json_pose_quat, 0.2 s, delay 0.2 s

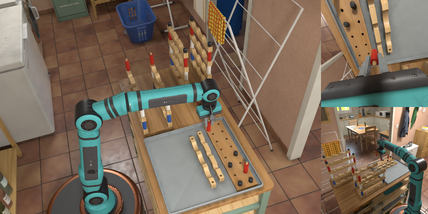R 694 143 1019, 1 0 -100, -94 -33 0, 21. Base. Camera 610 -987 2300, -9 70 -71, 100 4 -8
{"arm": {"position": [0.694, 0.143, 1.019], "rotation": [0.001, -0.815, 0.580, -0.003], "gripper": 0.021}, "base": [0.000, 0.000, 0.000]}

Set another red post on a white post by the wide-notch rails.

{"arm": {"position": [0.617, 0.193, 1.090], "rotation": [0.001, -0.815, 0.580, 0.000], "gripper": 0.000}}
